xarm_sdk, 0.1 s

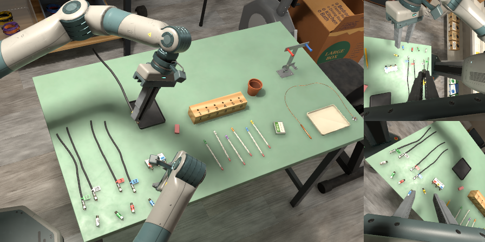R 668 -53 958, -13 43 -89, 63 73 26, 55. L 607 76 1127, -41 -28 -87, -81 -32 49, 9. Camera 473 -627 2071, 22 56 -80, 97 -22 11
right.set_servo_cartesian([668.2, -52.6, 957.8, 163.7, -21.4, 145.4])
right.set_gripper_position(364)
left.set_servo_cartesian([607.3, 76.5, 1126.5, 150.6, -5.6, -65.3])
left.set_gripper_position(61)

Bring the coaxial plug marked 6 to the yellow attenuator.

right.set_servo_cartesian([668.0, -53.0, 958.0, 163.7, -21.4, 145.4])
left.set_servo_cartesian([617.3, 59.9, 1128.7, 150.8, -5.1, -65.0])
left.set_gripper_position(0)
